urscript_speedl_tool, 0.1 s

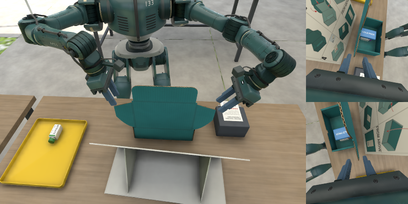R -147 485 486, 26 96 -2, -7 0 -100, 35. L 222 504 464, -56 82 4, 7 -1 100, 35. Base. Camera 731, -2 72 69, 100 3 0

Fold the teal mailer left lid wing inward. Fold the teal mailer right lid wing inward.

speedl(in_tool([-0.016, 0.000, 0.088, 0.00, 0.00, 0.00]), a=5) # right
rq_move(173) # right
speedl(in_tool([0.025, -0.023, 0.066, 0.01, 0.01, 0.06]), a=5) # left
rq_move(174) # left
set_base([0.000, 0.000, 0.00])
